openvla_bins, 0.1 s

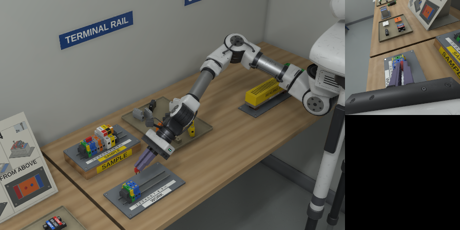R -111 172 1516, -64 76 -7, -60 -45 66, 7. Base. Camera 1975, 0 -82 -57

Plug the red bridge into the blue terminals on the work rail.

124 135 124 127 126 126 1 128 128 128
